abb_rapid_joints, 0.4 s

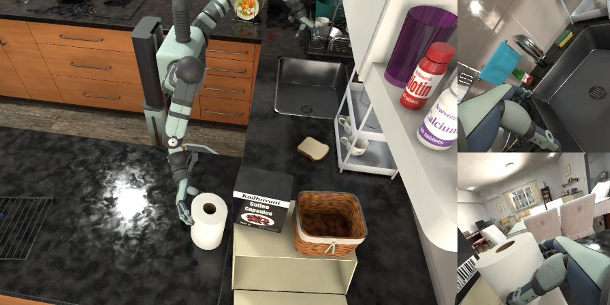R joints 152 34 -77 116 -29 51 70, 277 -715 135, 84 -41 -35, -43 -90 1, 81, tips 13 -12 102, 17 86 105, 3 85 105, -11 84 103. L joints 142 42 39 80 51 -17 -51, 600 347 182, 0 0 -100, -100 0 0, 81, tips 13 10 103, 18 -89 104, 3 -89 105, -11 -90 102. Torso joints 669. Camera 424 -1215 995, -9 66 -75, 99 15 2
T_ROB_R: MoveAbsJ [151.8,34.2,-76.6,116.5,-29.4,51.1,70.2], vmax, fine, tool0;
T_ROB_R: g_MoveTo 80.6;
T_ROB_R: Set_thumb [12.7,-11.6,102.1];
T_ROB_R: Set_index [17.1,85.7,105.1];
T_ROB_R: Set_middle [3.2,85.0,105.5];
T_ROB_R: Set_ring [-10.7,83.8,103.3];
T_ROB_L: MoveAbsJ [141.8,42.1,39.1,79.7,51.1,-17.5,-51.2], vmax, fine, tool0;
T_ROB_L: g_MoveTo 80.6;
T_ROB_L: Set_thumb [12.6,10.3,103.3];
T_ROB_L: Set_index [17.8,-89.0,104.3];
T_ROB_L: Set_middle [3.4,-89.5,105.3];
T_ROB_L: Set_ring [-10.6,-90.1,102.1];
Set_torso [668.6];

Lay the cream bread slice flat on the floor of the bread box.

T_ROB_R: MoveAbsJ [152.7,38.7,-88.1,115.7,-43.0,50.9,63.4], vmax, fine, tool0;
T_ROB_R: g_MoveTo 69.5;
T_ROB_R: Set_thumb [12.8,-4.7,103.2];
T_ROB_R: Set_index [17.1,79.2,107.0];
T_ROB_R: Set_middle [3.2,80.4,105.6];
T_ROB_R: Set_ring [-10.3,83.1,103.4];
